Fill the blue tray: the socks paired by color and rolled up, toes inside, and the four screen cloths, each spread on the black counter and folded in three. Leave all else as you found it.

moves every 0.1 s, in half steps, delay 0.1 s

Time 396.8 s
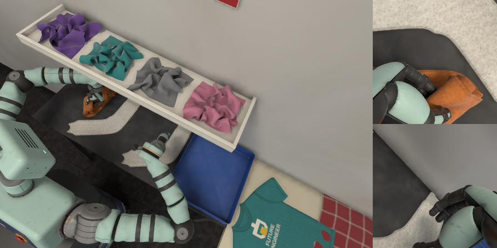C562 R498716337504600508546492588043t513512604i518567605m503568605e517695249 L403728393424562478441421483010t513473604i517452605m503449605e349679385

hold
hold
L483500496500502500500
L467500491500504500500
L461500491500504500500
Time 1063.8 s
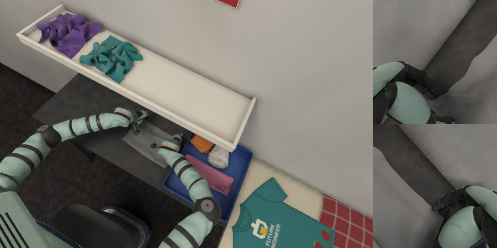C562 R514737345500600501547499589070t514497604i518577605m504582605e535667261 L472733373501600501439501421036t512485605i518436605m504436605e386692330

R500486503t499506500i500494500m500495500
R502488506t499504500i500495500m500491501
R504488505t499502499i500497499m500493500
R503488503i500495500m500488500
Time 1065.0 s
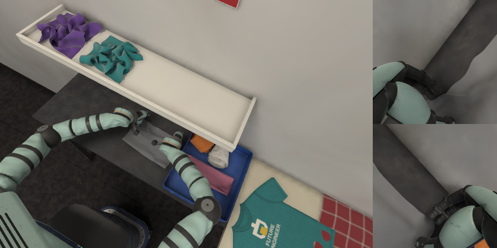C562 R515734347500600502547498588030t513519604i518560605m504563605e535665261 L471734373501600501439502420036t512485605i518436605m504436605e386692330

R502522509 L500520506
R501512502 L498512501500498500500
R499504496 L499506498
R499504496 L500504497
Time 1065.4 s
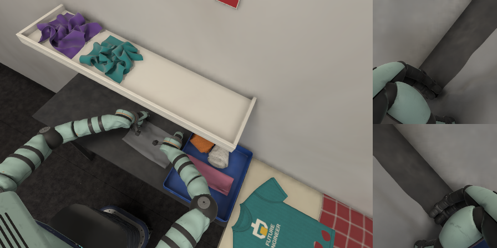C562 R515738349501600502547498588036t513515604i518564605m504564605e533668263 L472738374501600502442502419037t512485605i518436605m504436605e387694329

hold
R499504498 L499504498
Rt500498500 Lt501501500m500501500
Rt500500501i500498500m500499500 Lt501499500i500501500m500502500
Rt500504500i500497500 Lt501496500i500503500m500501500
Rt501510499i500494499m500497499 Lt501491499i500506499m500502500
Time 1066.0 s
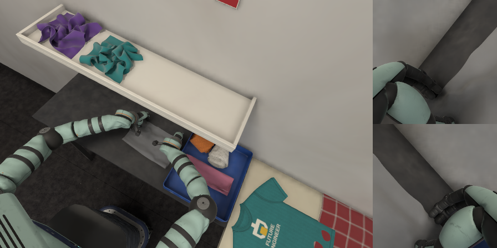C562 R515738349501600502547498588035t513516604i518563605m504563605e533668263 L472738374501600502442502419036t512485604i518437605m504436605e387694329

Rt501514498i500492499m500495499 Lt501487498i500508499m500503500
Rt501514497i500492499m500495499 Lt501487497i500508498m500504499
Rt501511497i500494499m500495499 Lt501489498i500506499m500505499
Rt500504499i500497500m500497500 Lt501496500i500503500m500504500
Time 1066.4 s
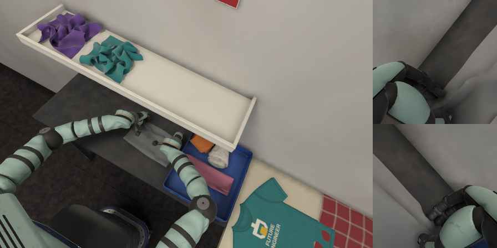C562 R515738349501600502546498589019t513526603i518556604m504559604e533668263 L472738374501600502442502419021t513475603i518444604m504438605e387694329

Rt500498501i500499500 Lt500501501i500500501m500502501
Rt499495502i500501501 L497500497500500500500t500504501m500501501
Rm500500501 Lm500502501
Rt500496502i500502501 Lt500503501
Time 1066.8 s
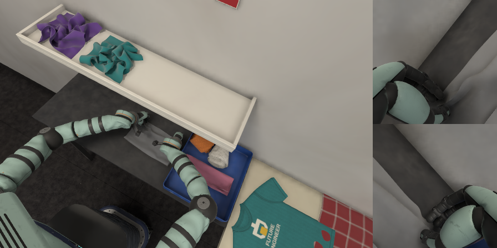C562 R515738349501600502547497588013t513529602i518554604m504556604e533668263 L472738374502600502442503419015t513472603i518447605m504441604e387694329

Rt500496502 Lt500503501i500498501m500501501
Rt500495502 Lt499503501m500501500
Rt500494501 Lt499504501i500497501m500501501
Rt499496501i500500501m500498501 Lt500502501i500499500m500502501
Rt499495501 Lt500499500i500502499m500500501
Rt500500501i500499500m499500500 Lt500495499i500505499m500501500
Rt500506499i500496499m500499499 Lt501492498i500507498m500502499
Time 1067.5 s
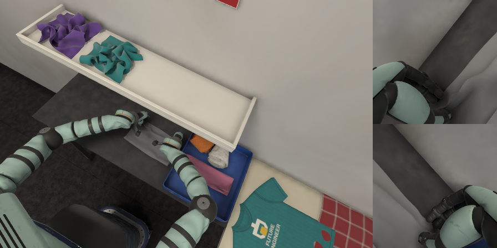C562 R515738349501600502547497588016t513526604i518555606m504555605e533668263 L472738374502600502442503419016t513474604i518447605m504443605e387694329

Rt500508498i500495498m500498499 Lt501491498i500506499
Rt501509497i500495498 Lt501487496i499508498m500504499
Rt501509497i500495498m500497499 Lt501487495i499509497m500505499
Rt502513495i500491497m500496499 Lt501484493i499511496m500507499
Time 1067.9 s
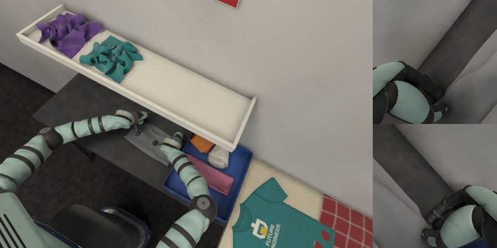C562 R515738349501600502547498588006t513533602i518551604m504553604e533668263 L472738374501600502442503419003t514465602i517453604m504446604e387694329

Rt502518492i499487496m500494498 Lt502483491i500513494m500507498
Rt502520490i499486494m500493497 Lt502481491i500514494m500506498
Rt502519490i499486494m500494498 Lt503480490i499515493m500506498
Rt502520490i500485494m500494498
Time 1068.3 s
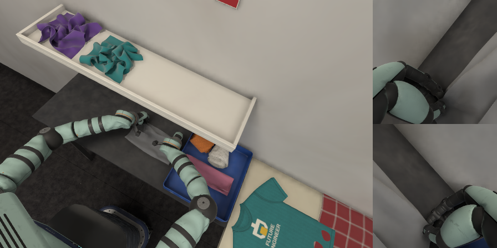C562 R515738349501600502547497588000t514537601i517549604m503550603e533668263 L472739374501600502442503419000t513461601i521454604m503451603e387694329

Lt503482491i496515494m500505499
Ri499484493m500493497 Li496515493m500505498
Rt502520489 Lt504482490i497517492m501506498
Ri498483493 Lt506481490i501518492m501506498
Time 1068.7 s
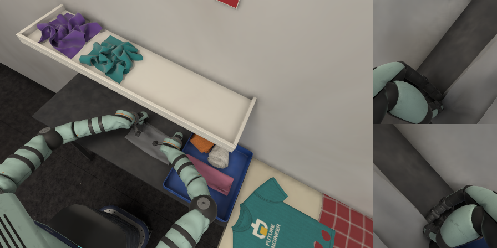C562 R515738349501600502546498589000t512538601i516549604m503550603e533668263 L472738374502600502442503419000t510461601i516454604m503452603e387694329

hold
hold
Rt503521489m501492497 Lt506480489i499518491m500507497
Ri494488494 Lt506479489
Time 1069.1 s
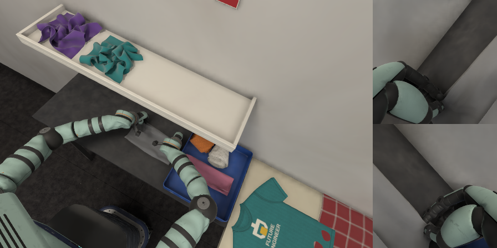C562 R515739349501600502547498588000t513538601i523545604m503550603e533668263 L472738374502600502442503419000t510461601i517454605m504453604e387694329

hold
Rt504521489i494487494m501491497
Li498518491
R499496496502500499500i497485493 L497496497502500499500
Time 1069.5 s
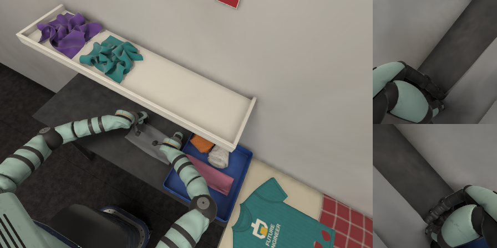C562 R515738349501600502546498588000t511539601i520547604m503550604e533668263 L472738374502600502442503419000t511461601i519455605m503452604e387694329

R498488494503500497500i497484492m500490496 L496488495503498497500
R498482494506500498500t506521488m500490496 L493480495505498496500i498519491
R498478494506500498500 L493476495506498498500
R494478487509500495500 L491476489509496495500m501507497
